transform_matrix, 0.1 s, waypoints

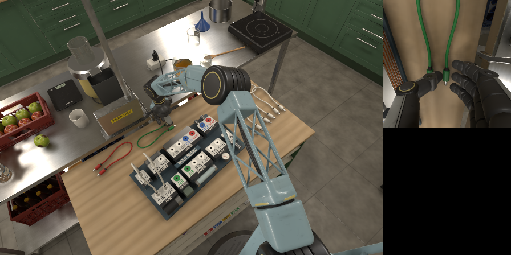R 850 -279 36, 0 -1 -100, 97 -24 0, 19, tips 0 -22 176, 30 19 178, 0 20 178, -30 18 178. Base. Camera 194 151 1087, 40 -38 -83, -76 -65 -7
matrix: 0.245 0.970 0.001 0.850 0.970 -0.245 -0.010 -0.279 -0.009 0.003 -1.000 0.036; gripper: 0.019; thumb: 0.000 -0.022 0.176; index: 0.030 0.019 0.178; middle: 0.000 0.020 0.178; ring: -0.030 0.018 0.178
base: 0.000 0.000 0.000

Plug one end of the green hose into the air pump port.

matrix: 0.245 0.970 0.002 0.850 0.970 -0.245 -0.011 -0.278 -0.010 0.004 -1.000 0.023; index: 0.030 0.019 0.179; ring: -0.030 0.019 0.179
